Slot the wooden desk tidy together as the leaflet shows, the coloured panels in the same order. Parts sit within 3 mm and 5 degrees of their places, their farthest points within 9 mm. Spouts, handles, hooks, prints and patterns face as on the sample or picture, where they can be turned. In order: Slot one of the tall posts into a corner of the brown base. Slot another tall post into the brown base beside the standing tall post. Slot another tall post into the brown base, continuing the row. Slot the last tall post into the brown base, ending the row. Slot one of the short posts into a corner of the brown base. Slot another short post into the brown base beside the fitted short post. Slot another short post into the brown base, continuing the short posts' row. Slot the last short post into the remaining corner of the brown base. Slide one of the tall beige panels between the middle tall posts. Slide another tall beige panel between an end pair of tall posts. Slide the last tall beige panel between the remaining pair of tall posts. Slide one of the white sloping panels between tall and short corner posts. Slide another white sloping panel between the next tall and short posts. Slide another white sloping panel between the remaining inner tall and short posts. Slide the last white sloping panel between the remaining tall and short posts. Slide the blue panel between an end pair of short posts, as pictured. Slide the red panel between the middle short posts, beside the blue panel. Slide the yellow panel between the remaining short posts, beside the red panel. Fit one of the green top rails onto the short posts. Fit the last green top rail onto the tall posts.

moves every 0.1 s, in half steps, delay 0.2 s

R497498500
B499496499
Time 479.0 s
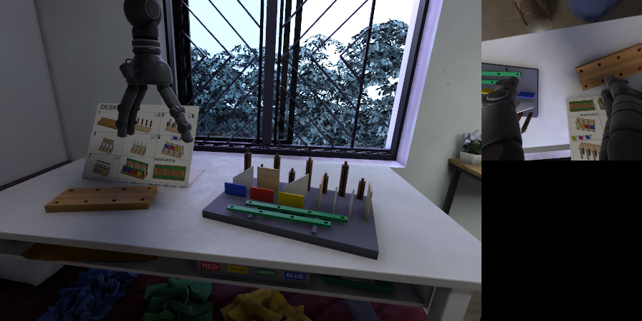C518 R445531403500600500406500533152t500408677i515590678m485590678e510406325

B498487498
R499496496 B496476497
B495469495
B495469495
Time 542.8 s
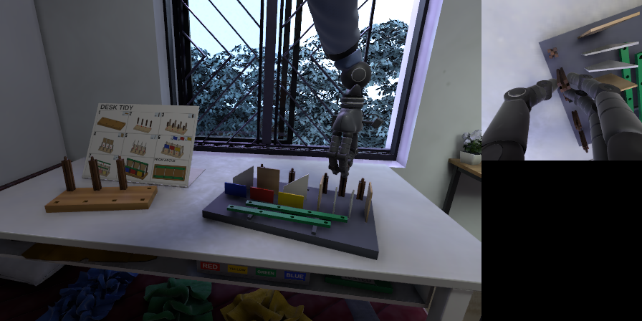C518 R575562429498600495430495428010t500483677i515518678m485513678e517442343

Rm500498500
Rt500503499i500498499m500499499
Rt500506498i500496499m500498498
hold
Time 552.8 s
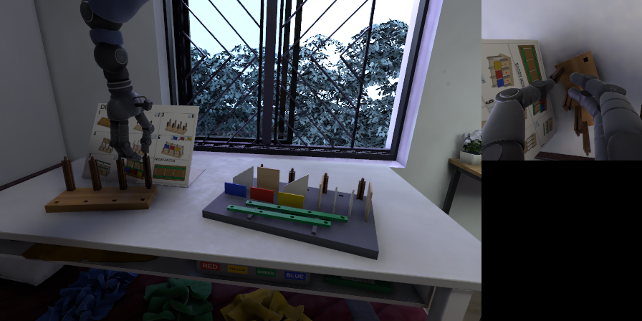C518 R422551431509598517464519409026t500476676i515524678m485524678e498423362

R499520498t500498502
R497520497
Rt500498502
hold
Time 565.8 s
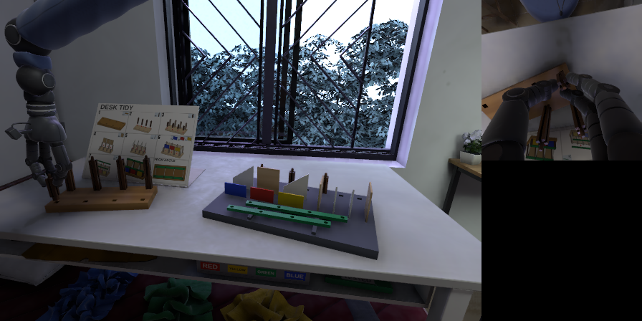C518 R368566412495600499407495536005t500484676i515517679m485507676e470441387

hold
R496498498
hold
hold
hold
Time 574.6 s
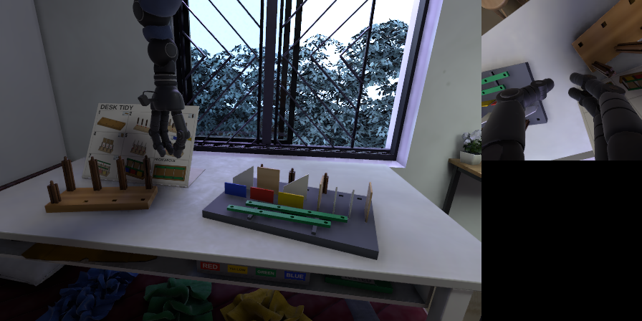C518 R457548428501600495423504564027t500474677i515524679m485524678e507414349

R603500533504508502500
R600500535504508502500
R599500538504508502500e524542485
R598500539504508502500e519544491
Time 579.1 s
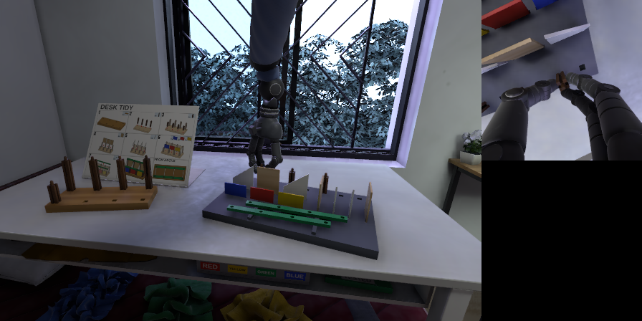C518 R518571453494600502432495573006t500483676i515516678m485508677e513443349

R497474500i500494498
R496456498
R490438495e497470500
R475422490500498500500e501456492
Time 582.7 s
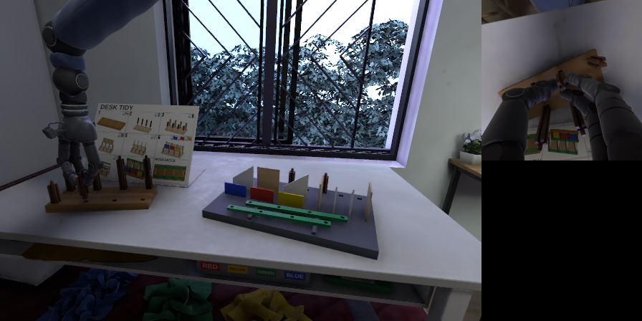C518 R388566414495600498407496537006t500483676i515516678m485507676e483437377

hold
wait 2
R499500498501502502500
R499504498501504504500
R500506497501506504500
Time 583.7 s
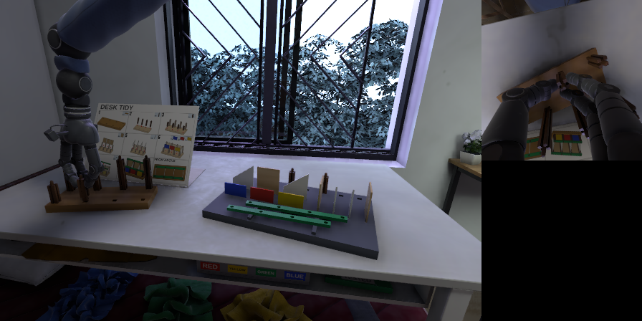C518 R388568414491600499409492541006t500483676i515516678m485507676e487440375

R499506498
hold
hold
hold
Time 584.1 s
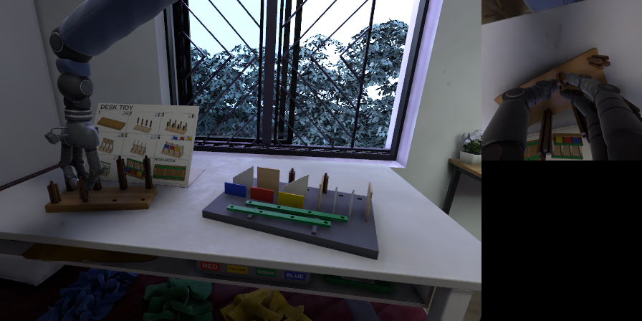C518 R388570414491600499409492541006t500483676i515517678m485507676e487441375

Rt500502500i500497499
Rt500499500i500499500
Rt500498500i500501500m500502500
Rt500497500i500503500m500503500
Rt500496500i500504500m500505500
Rt500492500i500508500m500513501
R497496500t500495500i500505499m500513501
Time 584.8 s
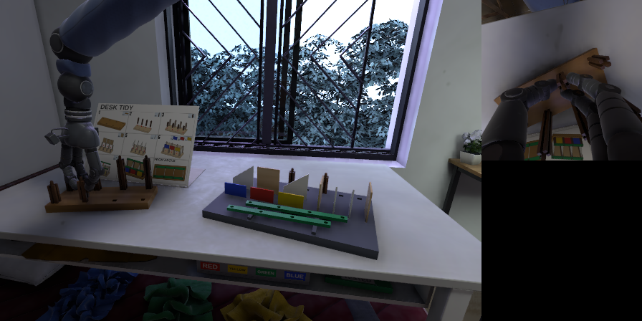C518 R388570414491600499409492541011t500480676i515519678m485509676e487441375

Rm500511501
Rt500499500i500501500m500506501
Rm500503501
hold
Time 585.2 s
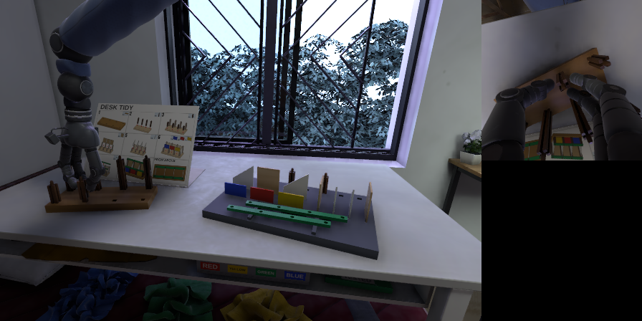C518 R388570414491600499409492541026t500475676i515525678m485523678e487441375

hold
R499492498m500501500
R499482498
R499470498e503478495
R497458500e499468496
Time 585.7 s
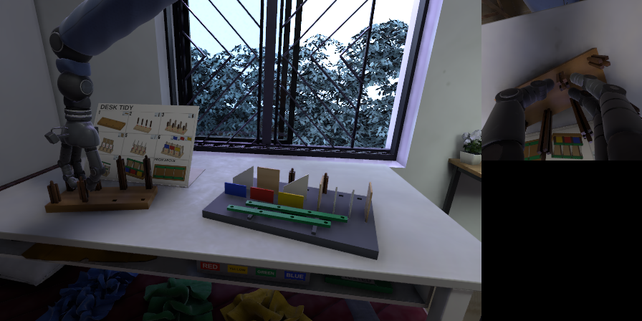C518 R388568414491600499409492541027t500475676i515525678m485524678e487440375

R493454498499500496500
R487462501498500491500
R480476501495500485500
R474488504493498480500
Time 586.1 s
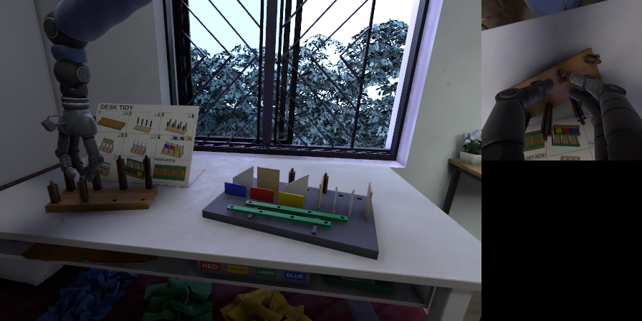C518 R388560414494600499409495541027t500475676i515525678m485524678e485433376

R470492505492498475500e403462556
R471494504492500475500e390448553
R476494503494500478500e398446541
R482498500497500484500e419460528
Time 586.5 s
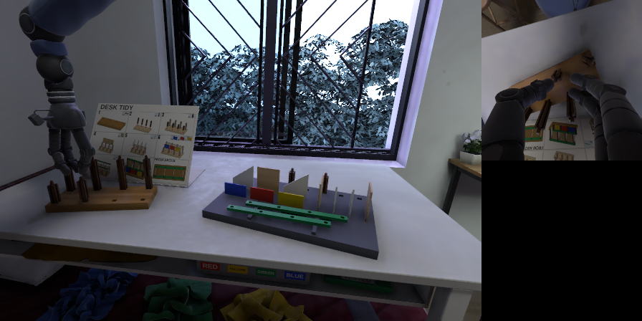C518 R383559415509599493409511540027t500475676i515525678m485524678e465425387

R489504499498500489500e441476520
R494512500e465484512
R496516501e480494507
R499514498
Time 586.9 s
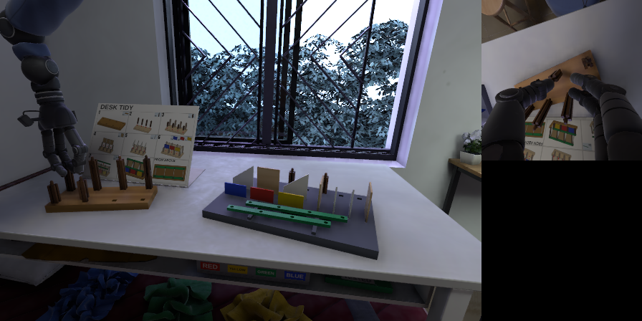C518 R381560415518598492410520540027t500475676i515525678m485524678e452418391

R496512498
R497512497t500500501
R499516498
R499518498
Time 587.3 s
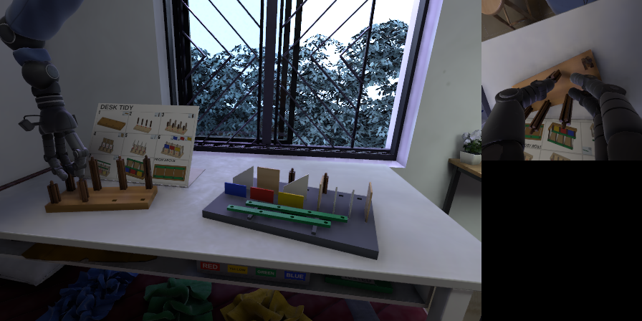C518 R381563415518598492411520540026t500475676i515525678m485524678e450418392

R499520498
R499520498t500498502
R499518498
Rt500497502
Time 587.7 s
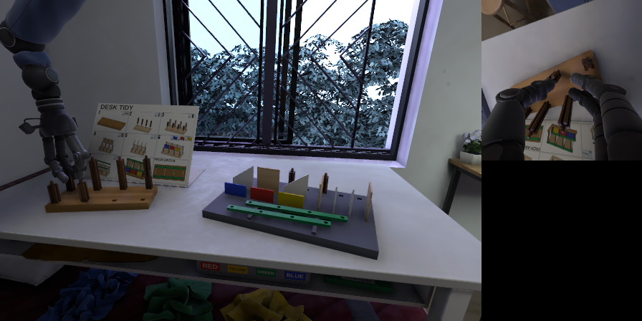C518 R381565415519598491411521540026t500476676i515525678m485524678e449420393

hold
hold
R499508496
R499502496t500497502
R499498498
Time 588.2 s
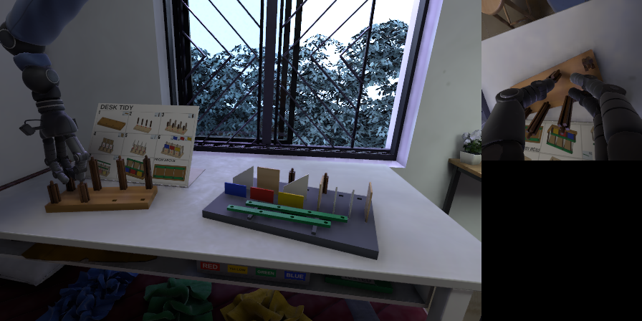C518 R381565415519598491411521540027t500475676i515525678m485524678e449420393

R499494498
R497492497
R497488497
R499480498t500500499
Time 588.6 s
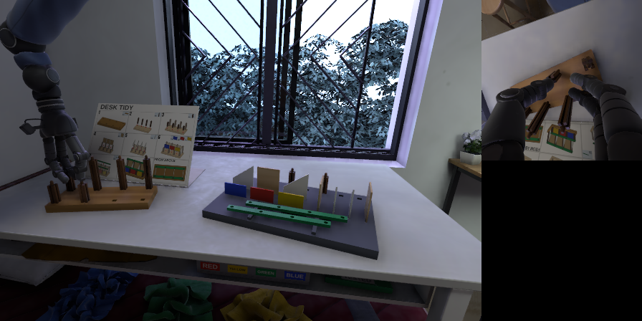C518 R381564415518598492410520540029t500473678i515525678m485524678e450420392

R503472500t500502499e506478492
R514456501
R532442504500502503500
R565442507500506503500
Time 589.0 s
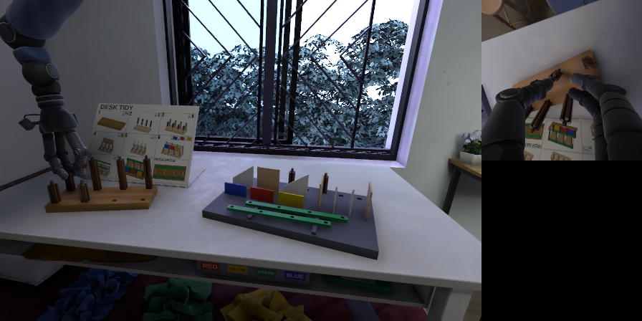C518 R382558415518598492410520540028t500474677i515525678m485524678e452415390

R590454509501508504500e584470448
R607472513501508504500e589480444
R612484513501508504500e590494442
R615494514501508504500e588504442
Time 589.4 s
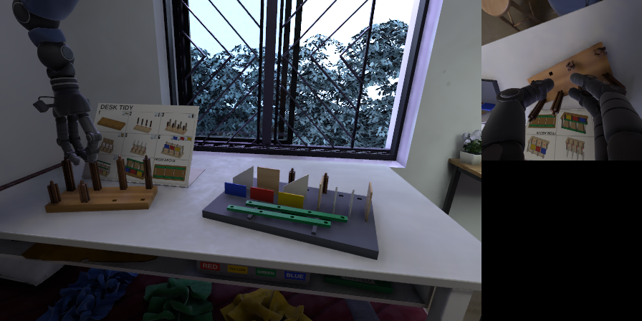C518 R397549417515599492412517544027t500474677i515525678m485524678e469408379

R612498513503510503500e585506442
R612500514503510503500e578508443
R612500514503510503500e574510441
R614498515503508503500e568508441
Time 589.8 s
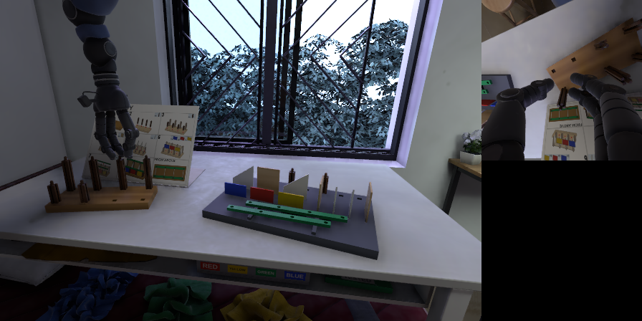C518 R421548420511599492414513550027t500474677i515525678m485524678e487408367

R612500513503508503500e562510443
R612498516503508503500e558514447
R611500518503510503500e560534447
R612498519503510503500e563550448
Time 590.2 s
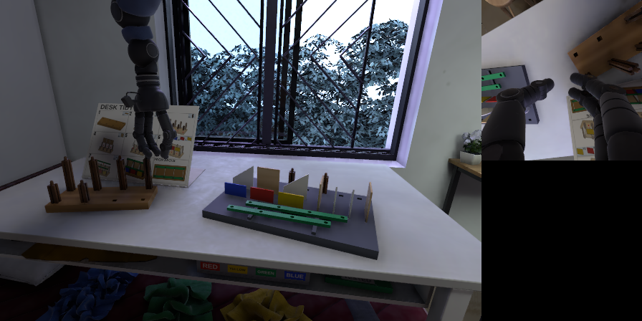C518 R445549424507600493417509555027t500474677i515525678m485524678e500410354

R612500516503508503500e553540451
R611500518504508502500e538522459
R609500519504508502500e529518467
R611498520504510502500e525514471
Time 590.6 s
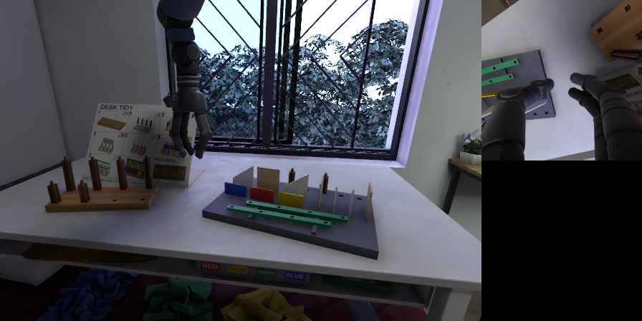C518 R470549428503600494420505560027t500474677i515525678m485524678e512416344

R612498522503510503500e522520476
R610498523504508502500e527544476
R611500520504508502500
R613500521504510502500
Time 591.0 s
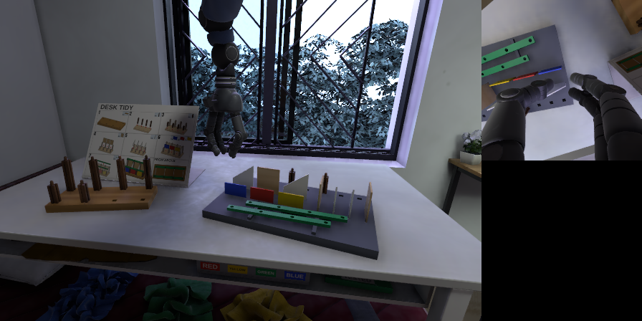C518 R493549433499600496425502566027t500474677i515525678m485524678e517421337

R609498522504508502500
R608502520504508502500
R608506520504508502500e496526517
R599516520504508502500e491528523
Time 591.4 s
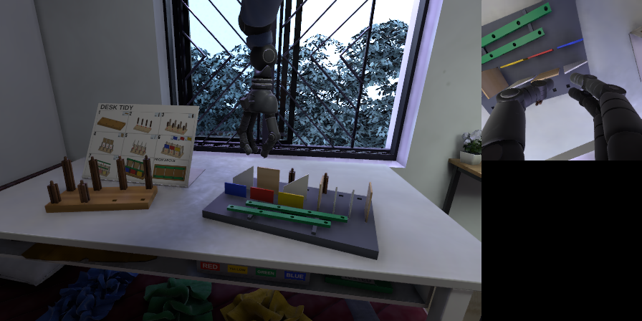C518 R517550438496600499429498570027t500474677i515525678m485524678e520426336

R585522519504508502500e491546529
R561532513503506500500e496560522
R539538506e496556520
R517530501
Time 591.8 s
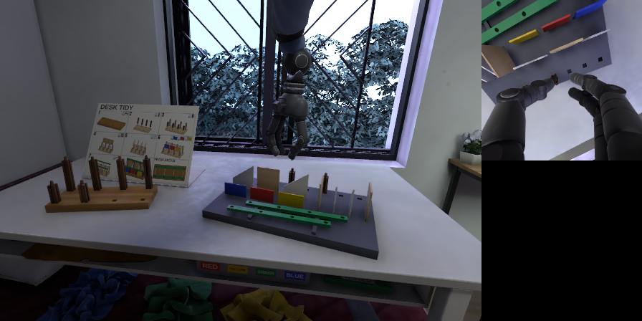C518 R539555443493600501433495574027t500474677i515525678m485524678e519434339

R503518500
hold
hold
R497496500
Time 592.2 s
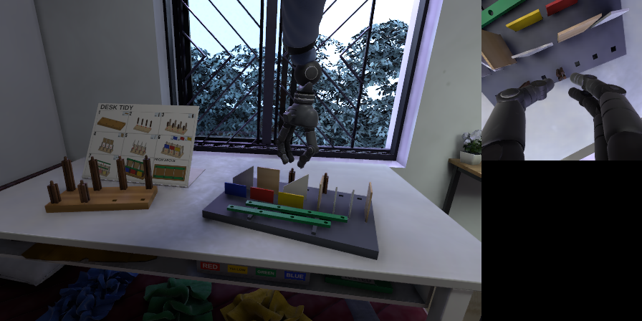C518 R542561443494600501433495574027t500474677i515525678m485524678e519438340

hold
hold
R497500497
R497504497502496499500
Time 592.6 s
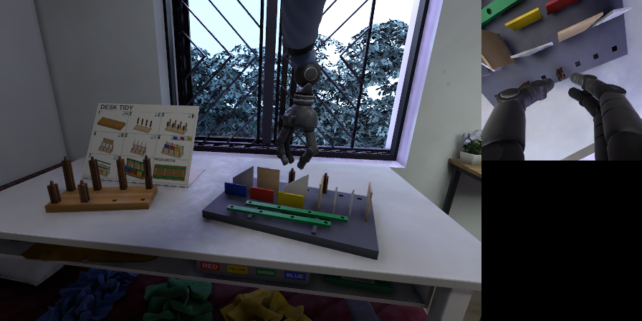C518 R542561444494600501433495574027t500474677i515525678m485524678e518438341

R497516497502494499500
R497526500
R497534500500498500500
R497534497
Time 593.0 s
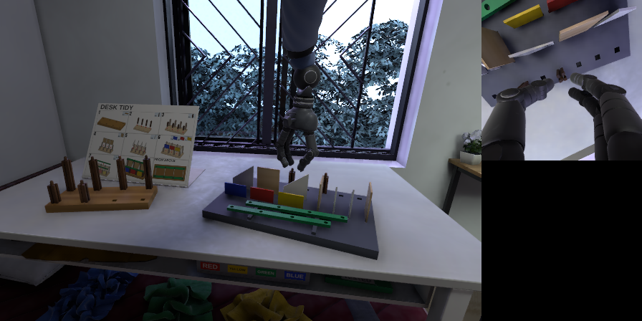C518 R542564444494600502431495573027t500474677i515525678m485524678e519440341

R497526497
R497516497
hold
hold
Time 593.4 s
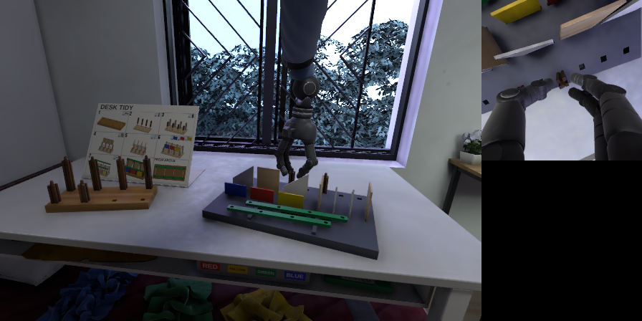C518 R542571443494600502431495572027t500474677i515525678m485524678e518444342

hold
Rt500505500i500495500m500496500
Rt500506500m500495500
Rt500506500i500494500
Rt500506500i500494500m500495500
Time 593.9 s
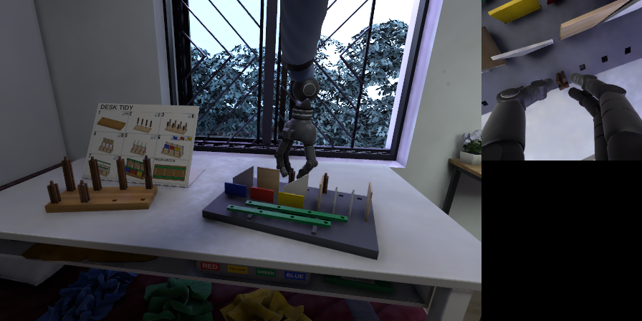C518 R542571444494600502431495572024t500477677i515523678m485523678e518444342

Rt500506500i500494500m500495500
Rt500506500i500494500m500495500
Rt500501499i500499499m500495500
Rm500495500
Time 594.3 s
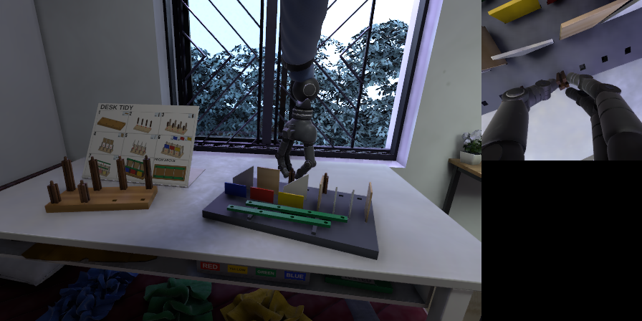C518 R542571444494600502431495572012t500483677i515517679m485517678e518444342

Rm500495500
Rm500495500
Ri500499500m500495500
Rt500503499i500498499m500499499
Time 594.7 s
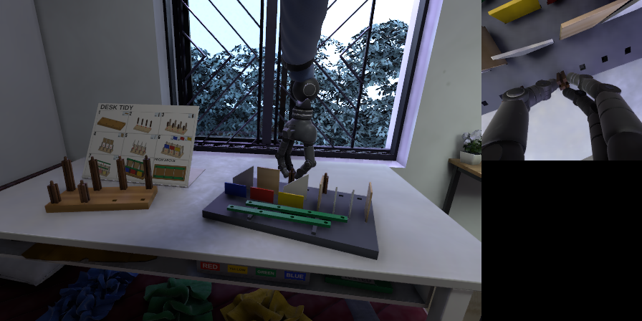C518 R542571444494600502431495572009t500483677i515518678m485511678e518444342

Rt500506498i500495498m500498498
hold
Ri500494498
R499486498m500499500
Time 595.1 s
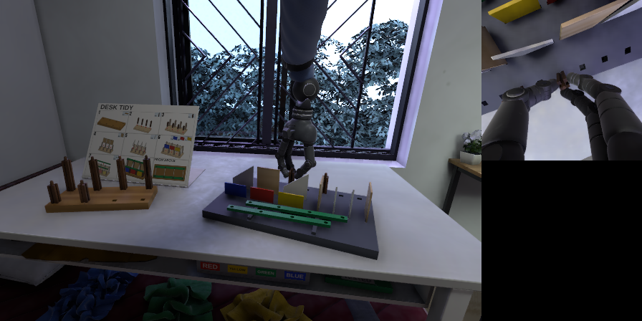C518 R542571444494600502431495572006t500484676i515518678m485507677e518444342

R497474500
R496456498
R496440498e494472505
R493416498
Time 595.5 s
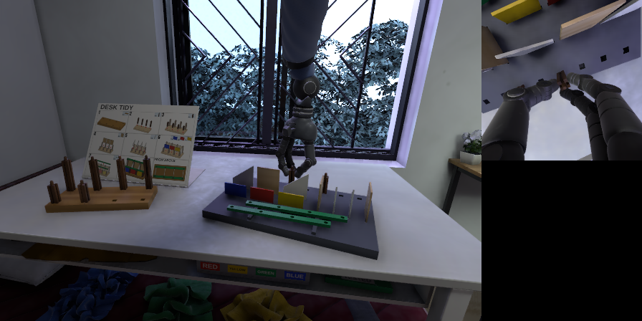C518 R542567444494600502431495572005t500484676i515518678m485507677e519442341

R485400498
R465396493500496500500
R445406489498494501500
R422428483498492501500e501458483
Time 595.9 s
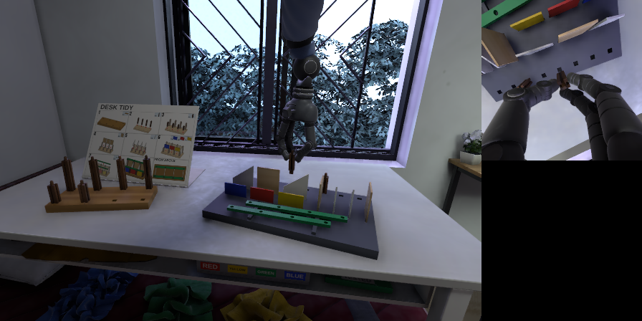C518 R540550443495600502431495572005t500484676i515518678m485507677e520431336

R401454480498492501500e503468482
R388480478498490501500
R388500478498490501500
R385512478498490501500
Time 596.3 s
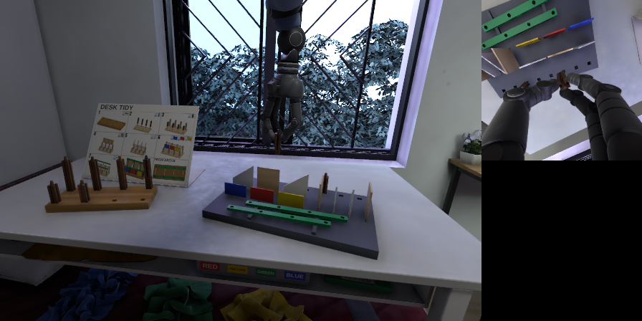C518 R523538440495600502427495568005t500484676i515518678m485507677e521423331

R385516478498490501500e498506507
R387516477498488501500e495506512
R388514478498488501500e495508512
R387516477500490503500e493510517
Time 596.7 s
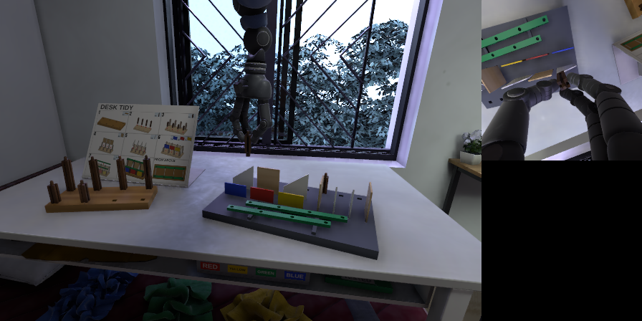C518 R500541435495600501422495562005t500484676i515518678m485507677e522423331

R388514478500490503500
R385514478498490501500
R387516477500490500500
R388514478501490502500e482510531
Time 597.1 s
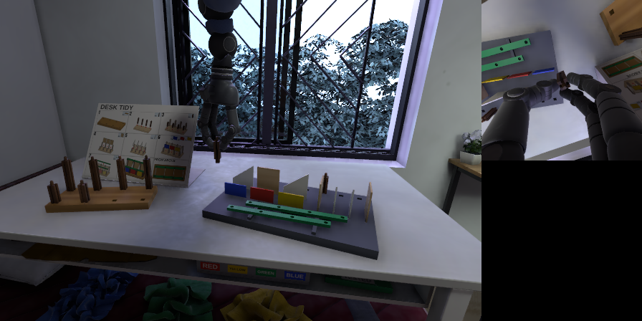C518 R476544430495600500417495556005t500484676i515518678m485507677e520424335

R387516477500490503500e478510538
R387514477498490501500e473512545
R387516477498490501500e471512546
R388514478498488501500e470514548
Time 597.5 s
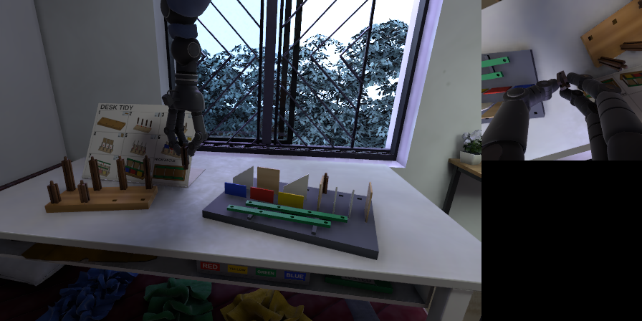C518 R450549425495600500413496549005t500484676i515518678m485507677e515425343

R388514478501488502500e465514549
R388520478501490502500e464518550
R392526477498490501500e459522554
R406532481498492501500e458524552
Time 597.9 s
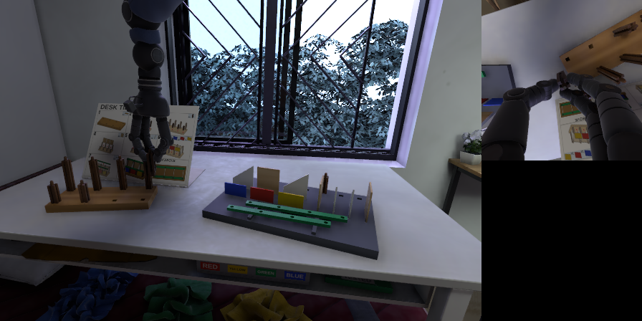C518 R430552421495600500410496543005t500484676i515518678m485507677e507427354

R419538483500494500500
R440542486501494502500
R461542492
R482532495
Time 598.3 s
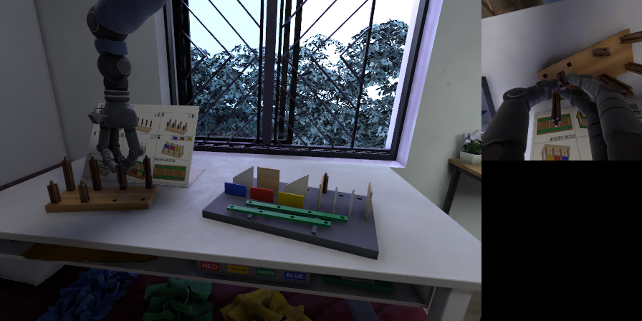C518 R411560417495600499407496538005t500484676i515518678m485507677e498432364

R493520498
R496508498500500500500
hold
hold
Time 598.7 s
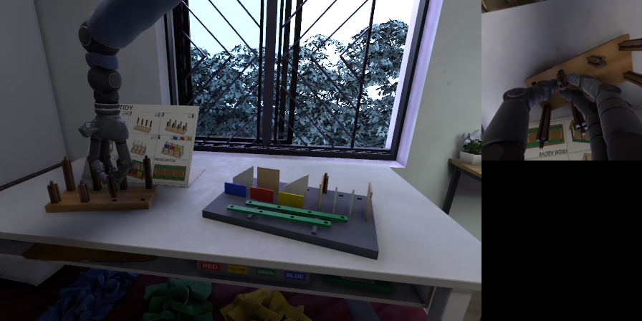C518 R408567416494600499407495537005t500484676i515518678m485507677e497437366

hold
hold
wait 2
R499498498501502502500
R500500497
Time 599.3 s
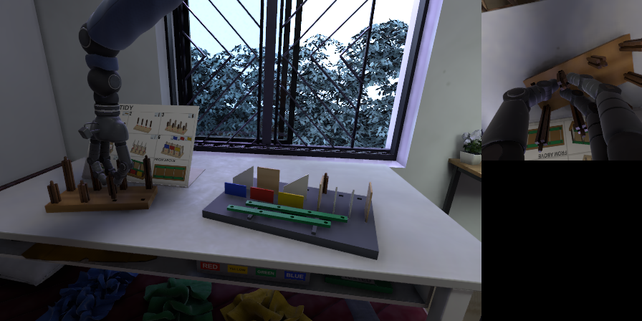C518 R408567416494600499407495537005t500484676i515518678m485507677e497437366

R500502497501504504500
R499504498
R499506498
R499506498
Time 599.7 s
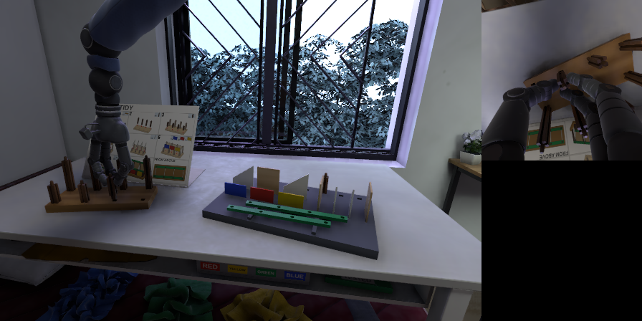C518 R408568416492600499408493539005t500484676i515518678m485507677e499438364

R499506498
R497504497
hold
hold
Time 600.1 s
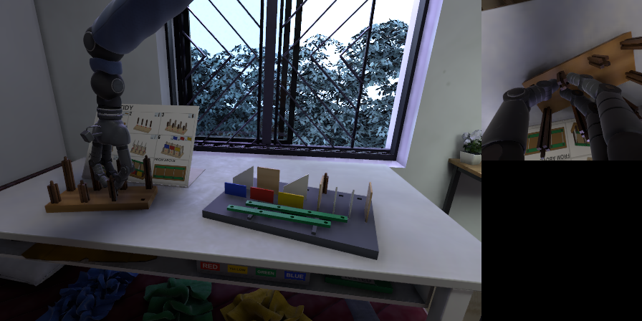C518 R408569416492600500408493539005t500484676i515518678m485507677e499439364

R497500500
hold
Rt500503499i500495499
R499498498t500501500i500498500
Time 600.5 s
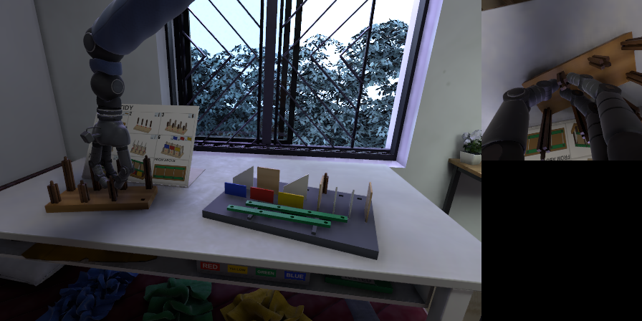C518 R408569416492600499408493539005t500485676i515518678m485507677e499440364

Rt500499500i500501500m500501500
Rt500498500i500502500m500503500
Rt500496500i500503500m500504500
Rt500495500i500504500m500505500
Rt500493500i500508500m500514501
Rt500494500i500505499
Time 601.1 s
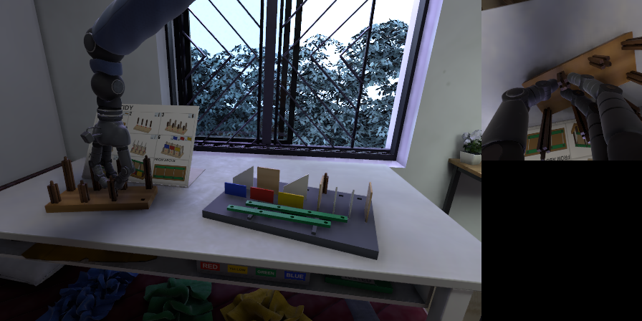C518 R408569416492600499408493539012t500481676i515521678m485510676e499440364

Ri500501500m500511501
hold
hold
R497496500
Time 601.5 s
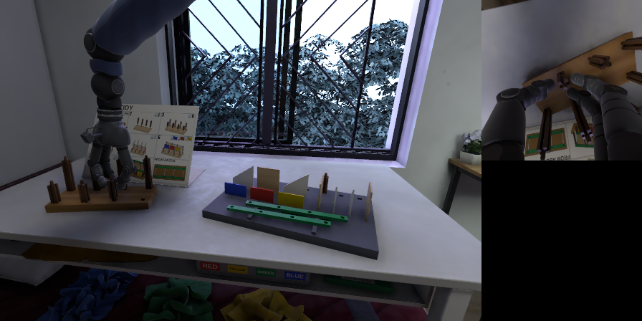C518 R408569416492600500408493539026t500475676i515525678m485523678e499440364

R497494500
R497486500
R497478497
R497464497e506476492
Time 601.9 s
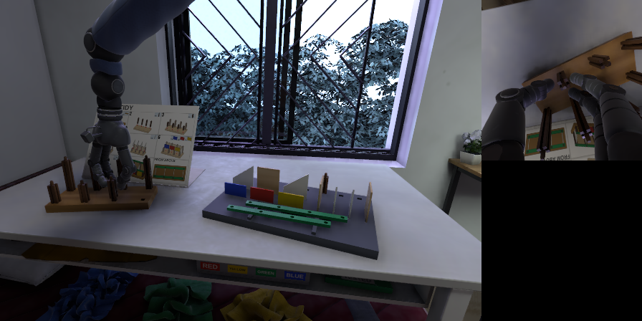C518 R408568416492600499408493539026t500475676i515524678m485524678e499439364

R497456500e500468494
R491458502499500496500
R484472500496500490500
R477482504494500481500
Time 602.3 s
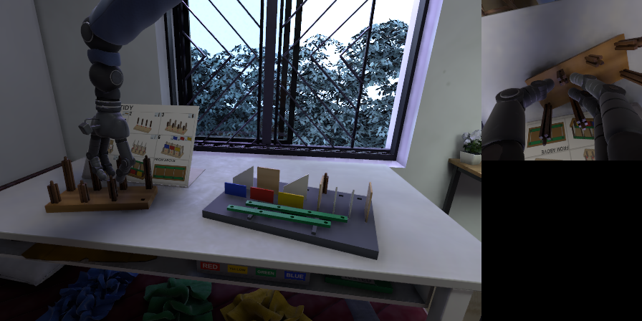C518 R408562416492600500408493539026t500475676i515524678m485524678e499433364

R471490504492500475500
R469492503492498475500e400458568
R473494502493498477500e402446558
R480496501496500483500e419460544
